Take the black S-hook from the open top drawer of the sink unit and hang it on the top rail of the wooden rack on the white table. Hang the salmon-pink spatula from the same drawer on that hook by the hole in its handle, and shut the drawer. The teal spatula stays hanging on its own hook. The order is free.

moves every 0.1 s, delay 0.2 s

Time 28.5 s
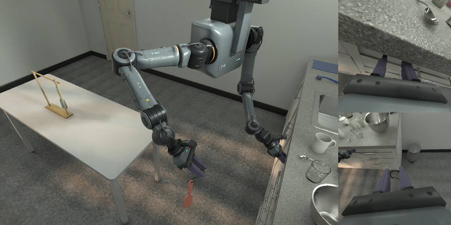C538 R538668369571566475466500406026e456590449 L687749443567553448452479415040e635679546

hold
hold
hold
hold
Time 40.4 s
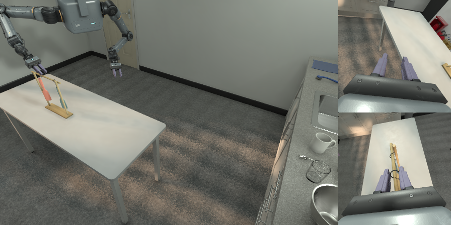C538 R269678593567566465454500411026e186588667 L389722661530557424413483453040e396668783

R501506502
R500507502
R500507501
R499507500
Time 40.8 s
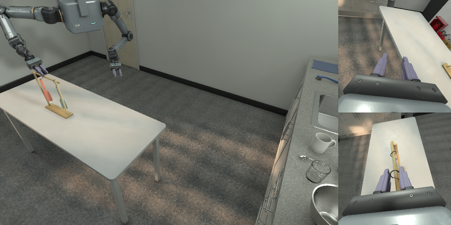C538 R270681594567566465454500411026e186588666 L389722661530557424413483453040e396668783

R499508500
R499507499
R499506499
R499506499500500501500
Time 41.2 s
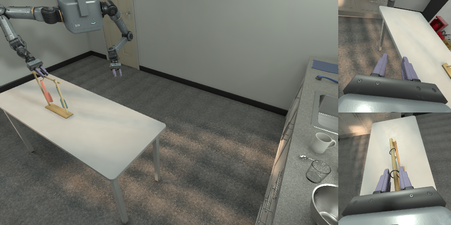C538 R270684594567566465454500411026e187589664 L389722661530557424413483453040e396668783

R500506499501500502500
R501506499501500503500e501504495
R502507499501501503500e500506497
R502507500502501503500e501503494
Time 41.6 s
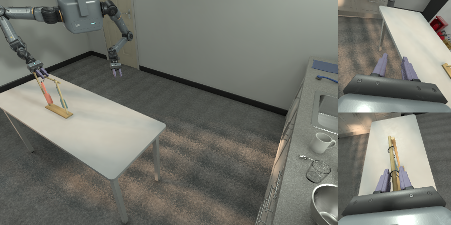C538 R269687593566567466454500411026e187590662 L389722661530557424413483453040e396668783

R502508501
R501507501501500502500
R499506501
R498503501504500500500
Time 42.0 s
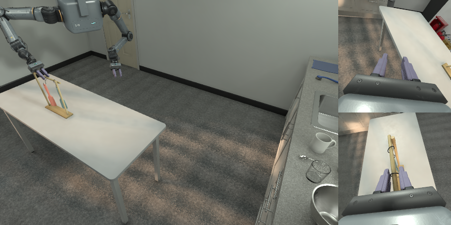C538 R271688593564569466453500412026e187591660 L389722661530557424413483453040e396668783

R497500502507500498500
R498499501511501496500
R499499500514501493500
R500499499516501492500
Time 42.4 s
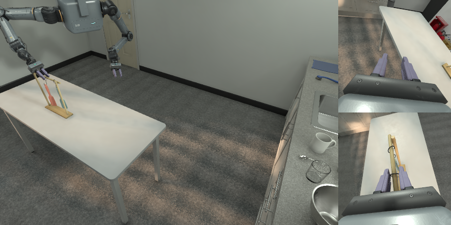C538 R271688593565569468454503411026e187591659 L389722661530557424413483453040e396668783

R500499500517501491500
R500500500515501492500
R500500500513501493500
hold
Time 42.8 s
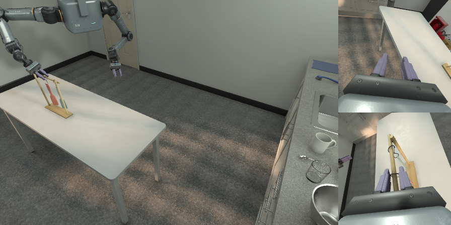C538 R270688593573567485454531417026e188592655 L389721661530557424413483453040e396668783

R500500500502500499500
hold
hold
hold
